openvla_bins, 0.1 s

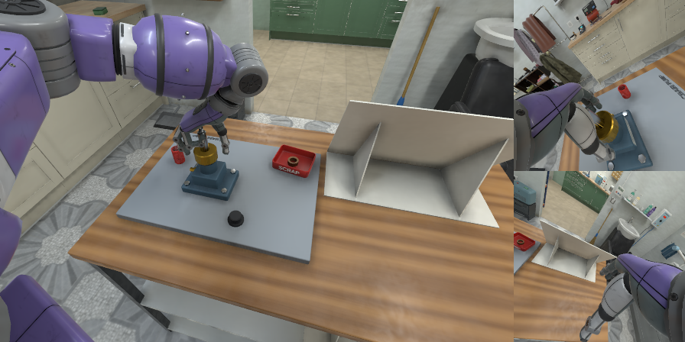R 349 18 165, 0 71 71, 52 -60 61, 96, tips 15 -12 123, 21 106 124, 4 106 125, -13 107 122. L -124 -54 572, 0 71 71, 100 5 -4, 76, tips 13 1 124, 24 -90 126, 6 -90 126, -10 -40 66. Base. Head 31 45. Camera 1310, 0 -71 -71

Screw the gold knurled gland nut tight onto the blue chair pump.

128 128 128 128 128 128 255 128 128 128 128 128 128 128 128 128 128 128 128 128 128 128 128 128 128 194 128 128 128 128 128 128 128 128 128 128 128 128 128 128 128 128 128
